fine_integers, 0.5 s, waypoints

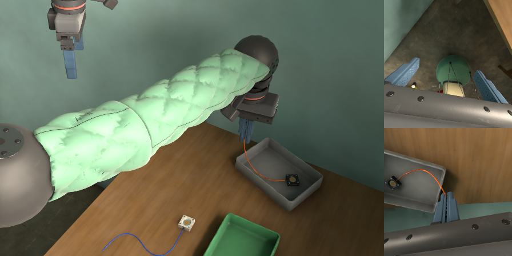R 987 52 62, 0 0 -100, -88 47 0, 0. L 623 227 182, -9 -5 -99, -5 -100 5, 110. Camera 786 -603 733, 9 72 -69, 99 -12 0
98743,5214,6162,16225,-26900,-12,19,62344,22720,18202,30880,-786,-1368,11000

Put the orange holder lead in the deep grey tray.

101202,3082,5867,4034,-31189,18,4,62327,22713,18161,30963,-760,-1233,11000
